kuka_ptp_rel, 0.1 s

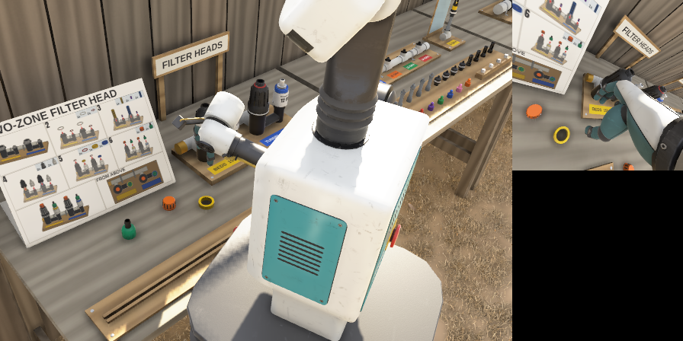R joints -1 26 108 -2 -82 50, 418 -419 141, 0 -1 -100, 72 -69 0, 58, tips 15 11 124, 24 83 126, 6 83 125, -10 41 66, -21 39 59. Torso joints 460. Base. Camera -120 497 987, 30 -70 -65, -89 -44 6

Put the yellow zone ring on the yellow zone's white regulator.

PTP_REL {A1 -1.40, A2 -2.79, A3 -1.80, A4 -2.85, A5 3.11, A6 0.12}
